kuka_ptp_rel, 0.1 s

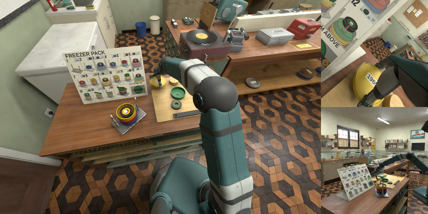R joints -48 39 78 25 0, 514 520 865, 1 0 -100, 67 74 1, 96, tips 15 -14 122, 22 106 124, 4 105 126. Torso joints 481. Base. Head 30 56. Camera 1 208 1421, 49 28 -83, 49 -87 0

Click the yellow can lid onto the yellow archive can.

PTP_REL {A1 -0.01, A2 -0.73, A3 -0.22, A4 0.90, A5 0.01}
GRIP(89.4)
